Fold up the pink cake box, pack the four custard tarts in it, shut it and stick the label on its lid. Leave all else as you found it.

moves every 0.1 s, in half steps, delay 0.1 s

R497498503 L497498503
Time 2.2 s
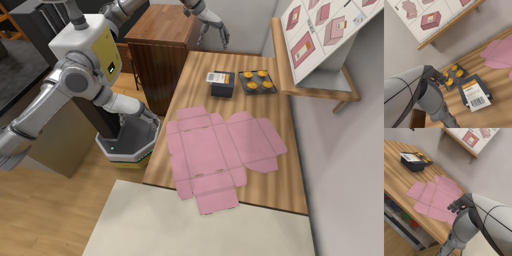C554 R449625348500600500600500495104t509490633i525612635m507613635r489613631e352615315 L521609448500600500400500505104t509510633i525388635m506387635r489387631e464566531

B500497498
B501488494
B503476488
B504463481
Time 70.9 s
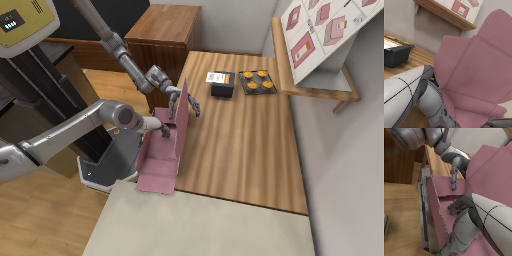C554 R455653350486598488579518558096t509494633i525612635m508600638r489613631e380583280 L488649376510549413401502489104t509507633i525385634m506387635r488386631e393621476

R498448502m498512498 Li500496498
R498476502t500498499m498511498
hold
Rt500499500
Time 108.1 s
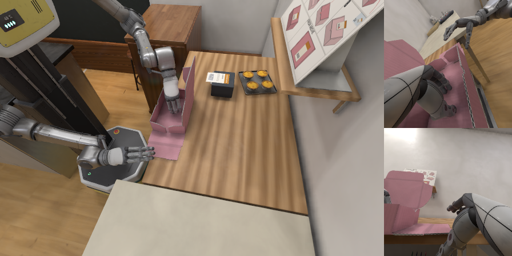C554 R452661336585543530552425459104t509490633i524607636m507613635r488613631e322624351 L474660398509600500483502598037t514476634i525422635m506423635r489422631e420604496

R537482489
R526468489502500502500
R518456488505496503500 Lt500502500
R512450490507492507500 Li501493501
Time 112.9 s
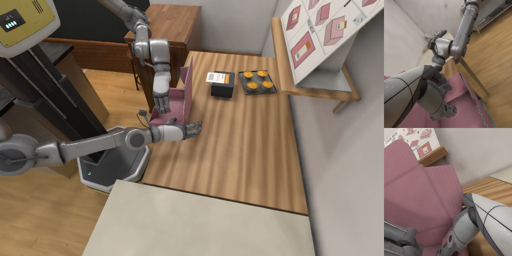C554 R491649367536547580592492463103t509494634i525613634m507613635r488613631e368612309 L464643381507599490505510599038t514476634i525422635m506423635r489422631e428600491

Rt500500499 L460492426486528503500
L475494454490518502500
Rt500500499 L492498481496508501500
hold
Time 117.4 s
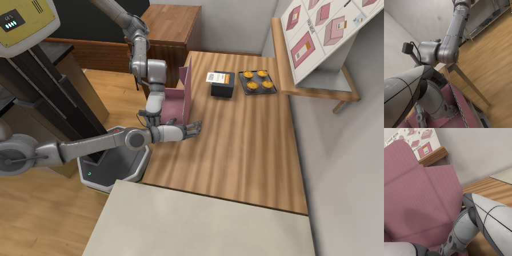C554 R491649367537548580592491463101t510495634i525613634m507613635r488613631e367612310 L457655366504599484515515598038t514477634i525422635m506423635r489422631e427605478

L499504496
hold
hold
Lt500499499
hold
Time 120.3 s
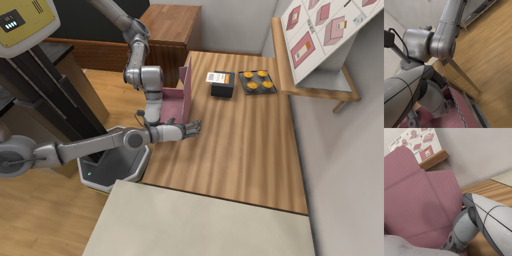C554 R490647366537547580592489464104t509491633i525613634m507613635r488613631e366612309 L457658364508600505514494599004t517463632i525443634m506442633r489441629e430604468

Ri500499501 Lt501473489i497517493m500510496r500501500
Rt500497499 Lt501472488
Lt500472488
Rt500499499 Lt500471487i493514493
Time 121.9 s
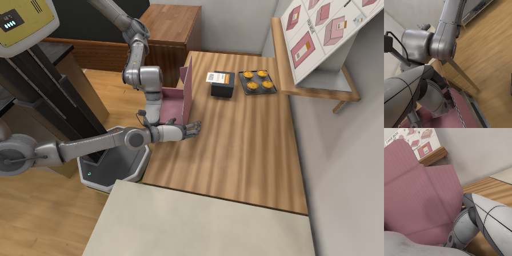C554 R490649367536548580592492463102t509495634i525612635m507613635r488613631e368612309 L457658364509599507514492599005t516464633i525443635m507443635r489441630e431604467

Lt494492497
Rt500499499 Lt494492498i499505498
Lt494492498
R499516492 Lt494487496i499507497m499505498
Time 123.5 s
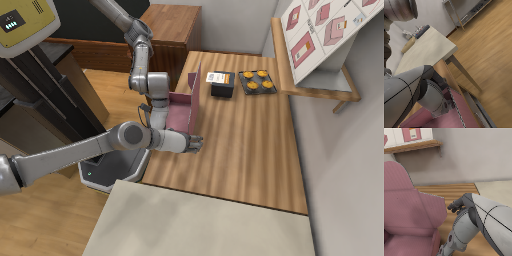C554 R491635337513580559593510465104t509490633i525613635m507613635r488613631e391560272 L464658354509599506519492598004t516465633i525445635m507445635r489443631e436599455

R505488471486498513500 Lt493480493r500501499
L500500498t493480493r500502499
Lt493480493r500501500
L498500502t493480493
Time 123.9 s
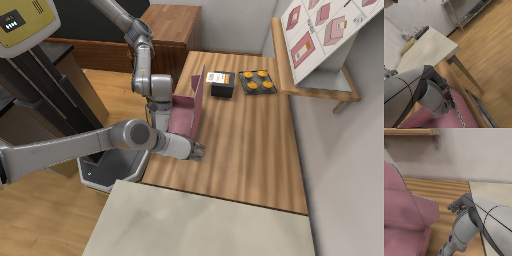C554 R492634331506585552592515465104t509490633i525613635m507613635r488613631e394552272 L466658351509599506520492598004t516465634i525445635m507445635r489444630e437598453

R499498504 Lt493480493
Lt493480493r500502499
R499498506 Lt493480493i498507497
R497498507 Lt493480493
Lt493480493r500501500
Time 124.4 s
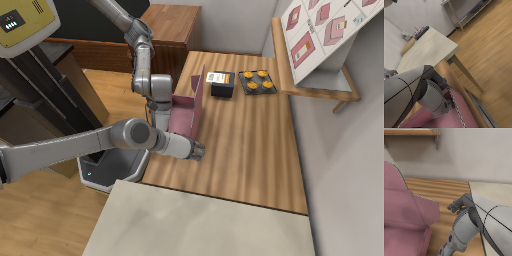C554 R492633331506585552592515465104t509490633i525613635m507613635r488613631e394552272 L466658351509599506520492598004t516465634i525445635m507445635r489444631e437598453

Lt493480493
R498498502 Lt493480493
Lt493480493r500502499
Lt493480493 B503500500
Lt493480493 B511501500
Lt493480493 B522502500
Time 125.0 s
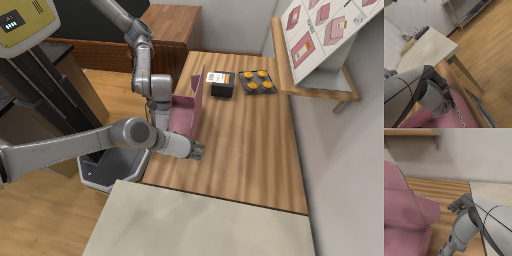C554 R492633331507585552592514465104t509490633i525613635m507613635r488613631e396552271 L467658351509599506520492598005t516465634i524445635m507445635r489445631e439598453

Lt493480493 B533503500
R507502503498500502500 Lt493480493 B541503501
Lt493480493 B546504501
R498498502 Lt493480493 B548504501
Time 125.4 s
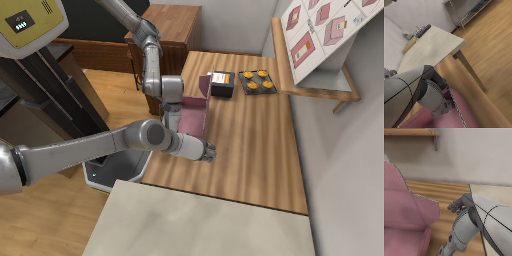C554 R507633329506585552592515465104t509490633i525613635m507613635r488613631e413552269 L481658349509599506520492598004t516465634i524444635m507445635r489445630e454598450

Lt493480493 B547504500
Lt493480493 B545503501
Lt493480493 B540503501
Lt493480493i499507497 B532503501
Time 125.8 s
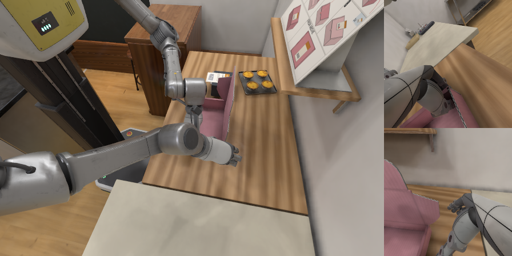C554 R526633325506586552592515465104t509490633i525613635m507613635r488613631e431552265 L500658345509599506520492598004t516465634i524444635m507445635r489445630e472598447

Lt493480493 B522502500
Lt493480493 B512501500
Lt493480493
Lt493480493
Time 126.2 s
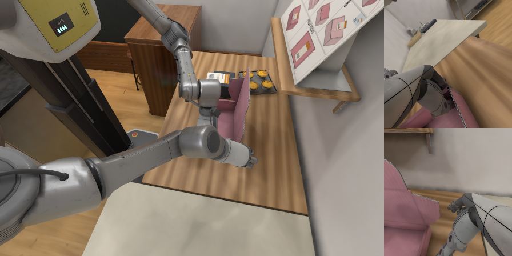C554 R534634324505586552593515465104t509490633i525613635m507613635r488613631e437552264 L508658344508599506520492598004t516465634i525444635m507445635r489445630e478598446

Lt493480493
Lt493480493i499506498
Lt493480493
Lt493480493
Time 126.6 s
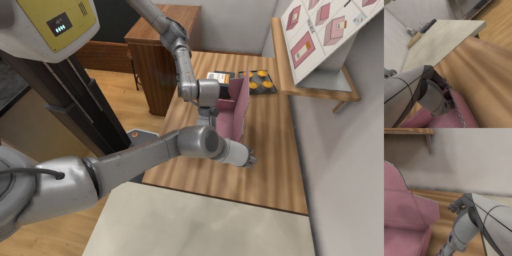C554 R533633324506585552592515465104t509490633i525613635m507613635r488613631e437552264 L508658344509599506520492598005t516465633i525444635m507445635r489445631e478598446

Lt493480493
Lt493480493
Lt493480493
Lt493480493
L498498502t493480493
Re491528504 Lt493480493
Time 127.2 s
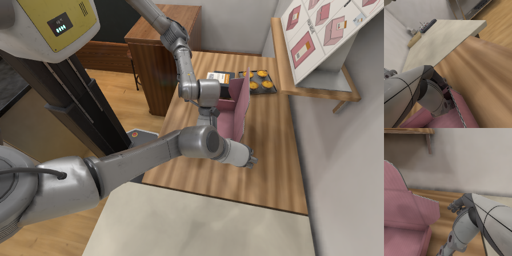C554 R534633324506585552593515465104t509490633i525613635m507613635r488613631e437552264 L508658344509599506520492598005t516465634i525444635m507445635r489445631e478598446

Re479556506 Lt493480493
Re471570509 Lt493480493m499506497
R498498502e472574515 Lt493480493
Re471578522 Lt493480493
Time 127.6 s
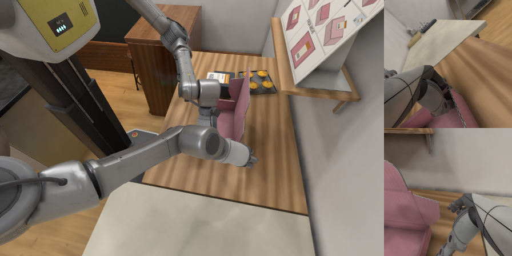C554 R534633324505585552593515465104t509490633i525613635m507613635r488613631e431564265 L508658344509599506520492598005t516465634i526444635m507445635r489445631e478598446

Re473580529 Lt493480493
Re474580535 Lt493480493
Re476582545 Lt493480493
Re479582553 Lt493480493
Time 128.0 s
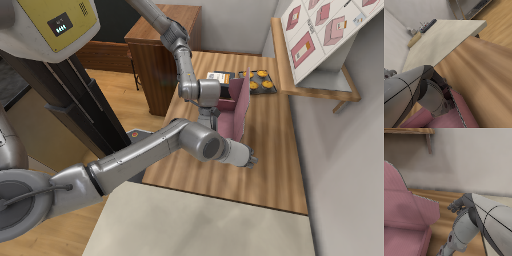C554 R534633324505585552593515465104t509490633i525613635m507613635r488613631e424580272 L508658344509599506520492598005t516465634i525444635m506445635r489445631e478598446

Re483580560 Lt493480493
Re489570561 Lt493480493
Lt493480493
Lt493480493
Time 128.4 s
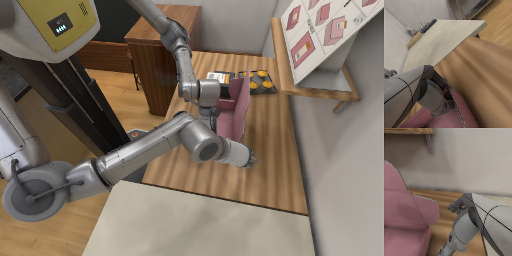C554 R533633324505585552592515465104t509490633i525613635m507613635r488613631e421594282 L508658344509599506520492598005t516465634i526444635m506445635r489445631e478598446

Lt493480493
Lt493480493
Lt493480493
R498498500497492496500 Lt496490497i499503499m500503499
R499498496495480493500 L498496502t500501500i500501500m500501500r500501500
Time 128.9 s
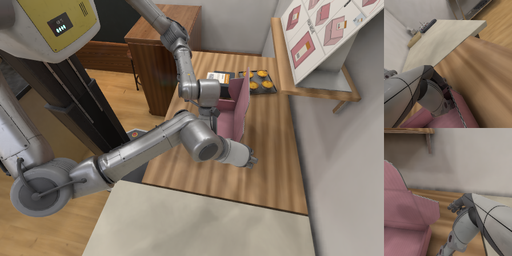C554 R534633324505586552593515466104t509490633i525613635m507613635r488613631e421593281 L508658344509599506520492598005t516465634i526444635m506445635r489445631e478598446

R498500490492470491500 Li500499500m500499500r500499500
R500500490490466490500
R498502490490468490500 L498496502t500499500i500498500m500498500r500498500
R499500492492468489500 L498494502t500500499i500498500r500498500
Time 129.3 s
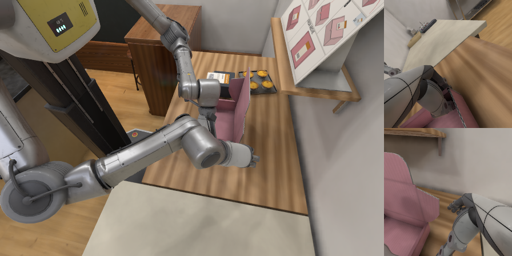C554 R534634322501588547599507485104t509490633i525613635m507613635r488613631e422588277 L508658344509599506520492598008t516468634i526443635m507443635r489444631e478598446

R499500492492466489500 L500476502t499504500i500495500m500495500r500494500
R499500492490466490500 L502446502t499507500i500488500m500488500r500491500
R499500492490466490500 L508426509498498500500t498509501i500485500m500485500r500486501
R499500494490466490500 L517426523496492501500t498510500i500485500m500486500r500484501
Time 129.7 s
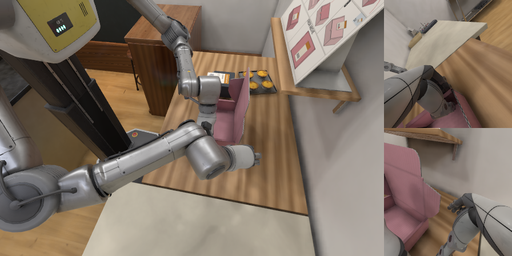C554 R533635319497591541600499509104t509490633i525613635m507613635r488613631e424582273 L508651344509599506520492598022t515472634i526434635m507434635r489436631e481595447

R503498495490466490500 L529450548494484499500t499506500i499491500m500491500
R503498495490468492500 L539486570492474499500m500495500
R504498497490468492500 L548512583492470499500t500499500
R506498499490466490500 L548526583492470499500t500498500
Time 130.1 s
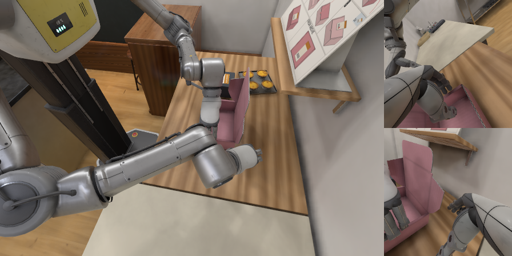C554 R534635317494594533594494533104t509490633i525613635m507613635r488613631e429577272 L515643354508600502506497600041t514480634i525423635m507423635r489422632e480597460

R508498501492466489500 L542534576494474499500t500497500
R508498499492466489500 L536546564496480499500
R508498499490466490500 L533552555500484500500
R510496500490466490500 L529556549500488500500
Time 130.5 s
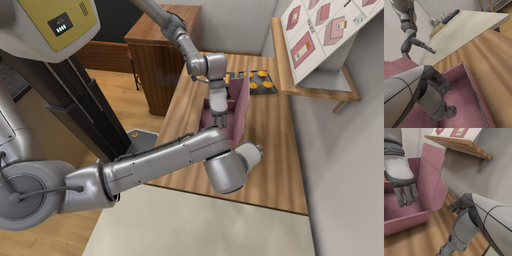C554 R536636317495596526583490555104t509490633i525613635m507613635r488613631e434574274 L524651368508600500489501599038t514477634i525422635m507422635r489422632e474600469

R509498502490466490500 L521550539500490498500
R508498501490466490500 L510542523
R508498501490466490500 L502528510
R510496500490468492500 L499518506502500500500t500499500
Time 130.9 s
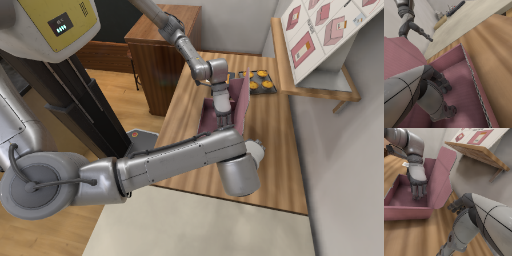C554 R538636316497598518566489574104t509490633i525613635m507613635r488613631e441572278 L528660374509600500483502599038t514477634i525423635m507422635r489422632e472602471

R508500501493474493500 L499518504
R506500501 Lt500498500i500501500m500501500
Lt500493499i500503500m500502499
R500498502 Lt500492499i500504500
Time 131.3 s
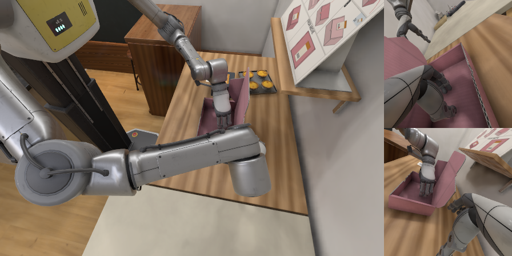C554 R540636316498599514554489584104t509490633i525613635m507613635r488613631e444571281 L528660374509600500483502599038t514477634i525423635m507422635r489422632e472602471

Lt500492499
R491500504504500499500 Lt500493499m500501500
R471504507509500496500 Lt500495499
R455506508511502494500 Lt500496500i499503500
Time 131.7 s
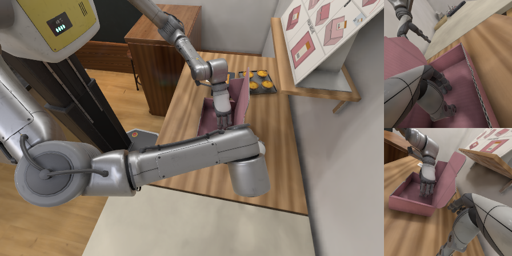C554 R537636317499599517554486583104t509490633i525613635m507613635r488613631e441573279 L528660374509600499483502599034t515474633i525423635m507425635r489422632e472602471

R449502507505502493500 Lt500497500i499502500m500499500
R452498515499500494500 Lt500499500
R456498524497500492500 Li500501500
R462496536494500489500e461506477 Lt499500500
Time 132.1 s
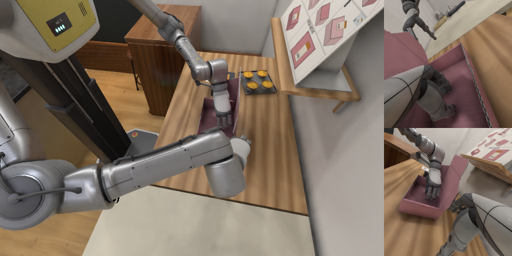C554 R528636319505598517554483582104t509490633i523612635m507613635r488613631e430576272 L528660374509600500483502599035t514475633i525423635m507424635r489422632e472602471

R466496545492498487500
R469498551492498487500i504502500 Lt500498500
R475498553494498489500i504503499 Lt500497500i500501500
R480504555494498487500i505504499 Lt500497500
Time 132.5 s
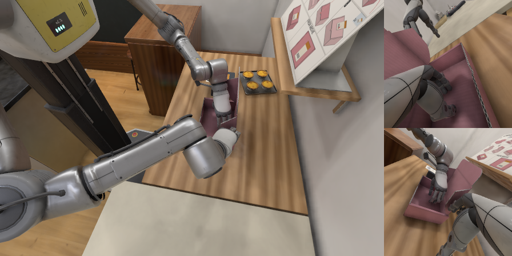C554 R522636328513598511553483583104t509490633i523609636m507613635r488613631e423578269 L528660374509600500483502599035t514475633i525423635m507424635r489422632e472602471

R488510555491498485500 Lt500497500
R498516555491498483500i501503499 Lt500497500
R514510552489498484500i499500500m502505499
R526508542491498485500
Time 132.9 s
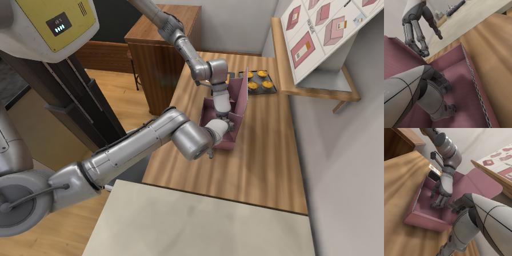C554 R522638337524597505551483584104t509490633i526613635m507612635r488610632e421585273 L528660374509600500483501599035t515474634i525423635m507424635r489422632e472602471

R536504528492498489500i499500500m500501500 Lt500498500
R533502514495498493500i499500500r500505499 Lt500499500
R520500507m499499500r500506499
R494498491502500502500r499507499
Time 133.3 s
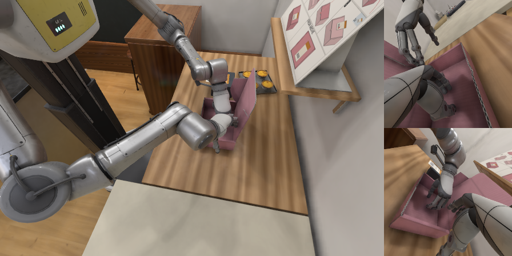C554 R527639341529596502549483586104t509490633i525613635m507613635r490611632e425587278 L528660374509600500483502599035t515474633i525422635m507424635r489422632e472602471

R469494473506500511500 L497518505
R465492452510500519500r499504499
R484488434515502524500 Lt500498500
R499484427514502522500r499501500 Lt500498500
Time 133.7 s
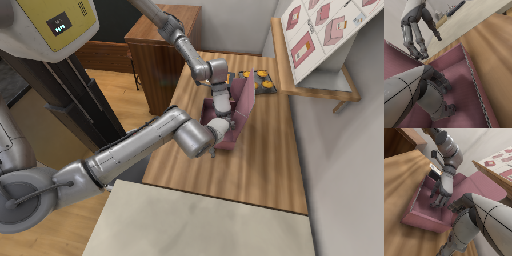C554 R522638334521597507550483585104t509490633i525613635m506613635r489616631e422583273 L528660374509600500483502599035t515474633i525422635m507424635r489422632e472602471

R497482427509500515500r499498501 Lt500498500
R492486445503500508500r500497501 Lt500498500
R495492472
R499496494500500502500
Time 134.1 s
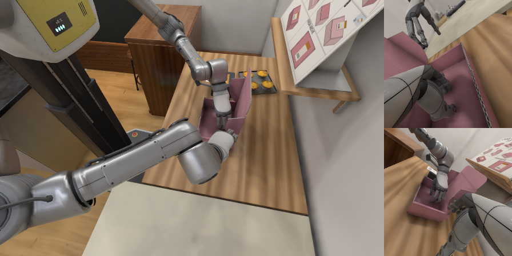C554 R521635321513598513552482583104t509490633i525613635m506613635r488614631e422575266 L528660374509600500483501599035t515474633i525423635m507424635r489422632e472602471

Rr500499500
hold
hold
R477482494506512499500 L483486507502502502500t499500501i499500501m500498501r500498500
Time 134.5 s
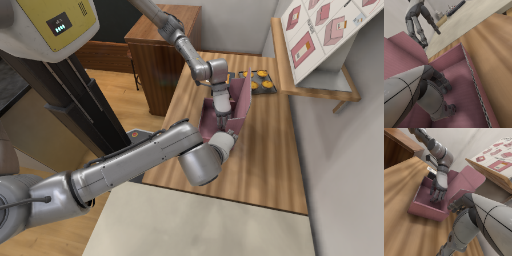C554 R521635321512598513552482584104t509490633i525613635m506613635r489613631e422575266 L528660374509600500483502599035t515474633i525423635m507424635r489422632e472602471

R455462490510526498500 L468456512t498508501i500493501m500491501r500491500
R449446499511532496500 L455422519502504498500t497518501i500484501m500483501r500485500
R454436515513534492500 L449410530502504491500t497519500i500482500m500483500r500485500
R462434527512534490500 L455418551502504489500t498513499r500489500
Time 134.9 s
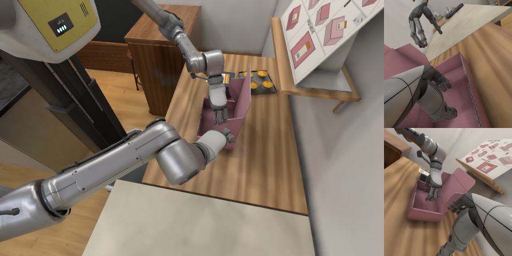C554 R513625321518597517567475570104t509490633i525613635m506613635r488613631e407575260 L521647378511599501485500599065t512489635i525408636m507408636r489408632e471601479

R471434532512534488500 L466428569502502489500
R476436533512534488500 L485446586501496494500
R477440529510532488500 L504464599500492500500
R483460517506522491500 L515474605501488504500e480470577
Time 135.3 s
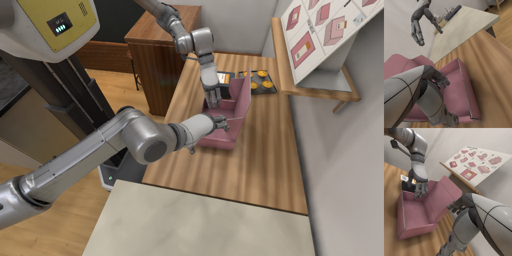C554 R508612326530593519579464550104t509490633i525613635m506613635r488613631e396586265 L517636395516599502483501599075t511494634i525403636m507404635r489403632e467596495

L525478603501488504500
R498498502 L545482591500490502500
L567488579500490502500
L585494564500490502500
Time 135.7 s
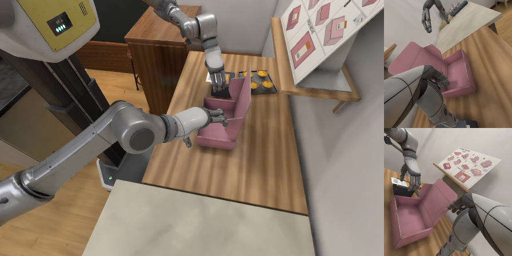C554 R507610327533593519580462546104t509490633i525613635m506613635r488613631e394589266 L526632414514599503476501597075t511495634i525403636m507404635r489403632e465589508

L593496552500492502500
L595498543502494500500
L597498543502494498500
L597506541500492498500
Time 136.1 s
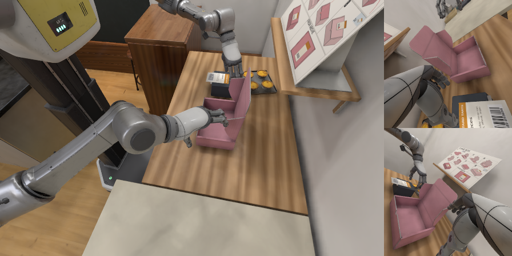C554 R507610327533593519580462546104t509490633i525613635m506613635r488613631e394589266 L544632423513599504471500596075t511495634i525403636m507404635r489402632e470583508

L596516537500490498500
L593530532500486500500
L590542526502484500500
L583548521502484498500
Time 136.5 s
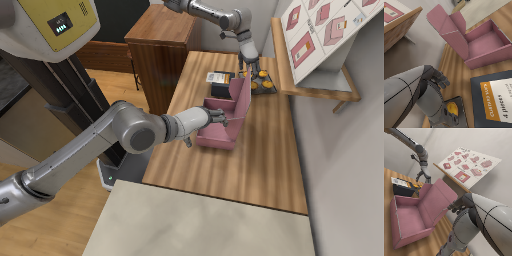C554 R507610327533593518580462546104t509490633i525613635m506613635r488613631e394589266 L564637430512599505464500593075t511495634i525403636m507404635r489402632e478580502

L573546519502486498500
L543528512
hold
hold
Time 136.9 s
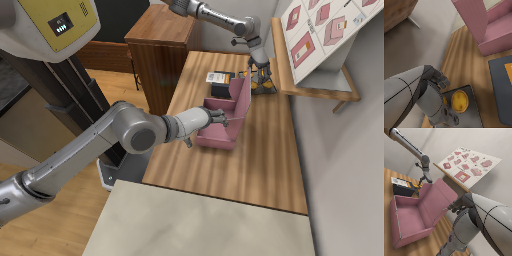C554 R508610327533593519580462546104t509490633i525613635m506613635r488613631e394589266 L577645434511599506457500590075t511495634i525403636m507404635r489402632e484580492

hold
L498498498500500498500
hold
R498500498
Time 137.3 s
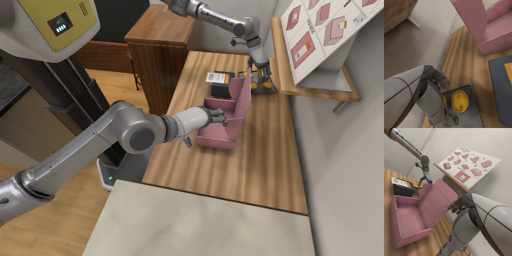C554 R507610327533593519580462546104t509490633i525613635m506613635r488613631e394589266 L577644434512599506457500590075t511495634i525403636m507404635r489402632e484580492

R497500496
L496498501
hold
hold
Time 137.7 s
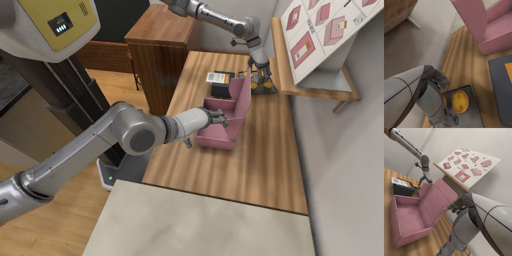C554 R507610327533593519580462546104t509490633i525613635m506613635r488613631e394589266 L577644434513599506457500590075t511495634i525403636m507404635r489402632e484581492

hold
L495518497498500498500
L491538496495500497500
L489548496
L491542498498500498500
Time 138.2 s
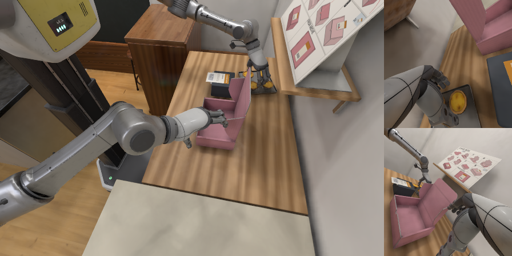C554 R507610327533593519580462546104t509490633i525613635m506613635r488613631e394589266 L576650433514599504457502590075t511495634i525403636m507404635r489402632e482584490

L493536497
L494530499
L496516499
hold
